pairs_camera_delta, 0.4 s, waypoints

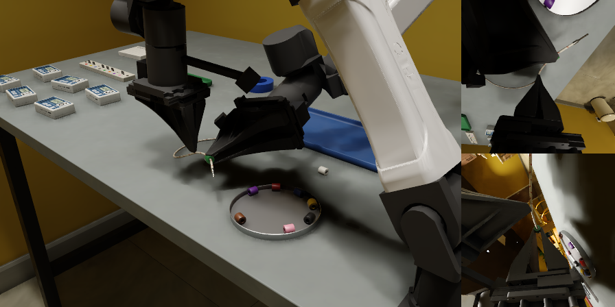R -22 1 676, -56 59 -58, 39 81 44, 11. L -56 -13 705, -1 89 46, -62 36 -70, 0. Camera 358, -5 -89 -45

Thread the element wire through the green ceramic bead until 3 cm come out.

R: position x=+0 y=+0 z=+0 rotation rx=+0.1 ry=+0.0 rz=+0.0 grip=-2 | L: position x=+12 y=+7 z=-14 rotation rx=+1.0 ry=+10.8 rz=+4.6
